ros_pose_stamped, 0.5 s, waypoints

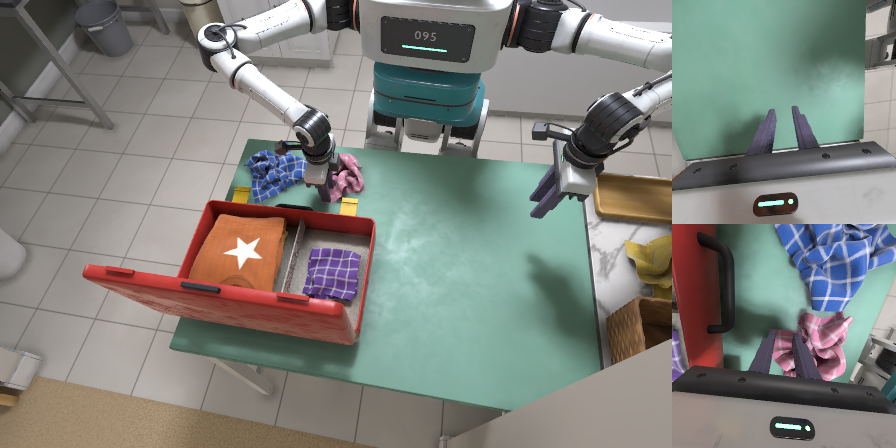R 400 -184 15, -6 -1 -100, -99 -10 6, 31. L 416 304 152, 2 -13 -99, -99 -11 0, 30. Base. Camera 979 109 932, -46 -23 -86, -29 95 -9
right_pose: {position: {x: 0.4002, y: -0.1841, z: 0.0149}, orientation: {x: 0.742, y: -0.670, z: -0.020, w: 0.024}}
right_gripper: {position: 0.0308}
left_pose: {position: {x: 0.4164, y: 0.3036, z: 0.1519}, orientation: {x: 0.743, y: -0.666, z: 0.051, w: 0.043}}
left_gripper: {position: 0.0300}
base: {forward: 0.0000, left: 0.0000, turn_left: 0.000}

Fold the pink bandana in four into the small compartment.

right_pose: {position: {x: 0.3949, y: -0.1851, z: 0.0150}, orientation: {x: 0.742, y: -0.670, z: -0.021, w: 0.025}}
right_gripper: {position: 0.0309}
left_pose: {position: {x: 0.4165, y: 0.3037, z: 0.1519}, orientation: {x: 0.743, y: -0.666, z: 0.051, w: 0.043}}
base: {forward: 0.0002, left: -0.0001, turn_left: 0.000}
